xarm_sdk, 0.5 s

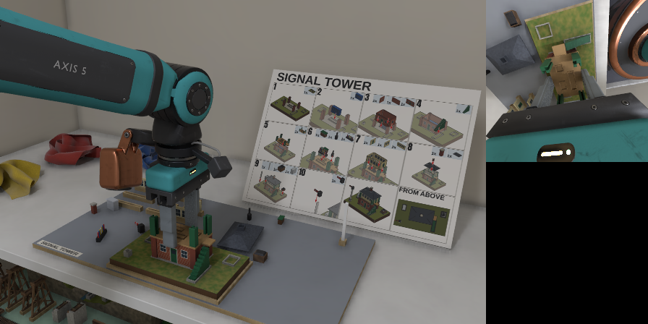R 546 -192 72, 0 0 -100, -99 15 0, 53. Camera -62 -475 450, 89 27 -36, 29 -96 2
arm.set_servo_cartesian([546.1, -192.1, 72.0, 179.8, 0.0, -98.8])
arm.set_gripper_position(408)

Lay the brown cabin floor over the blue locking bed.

arm.set_servo_cartesian([546.8, -192.1, 76.6, 179.8, -0.1, -99.0])
arm.set_gripper_position(524)
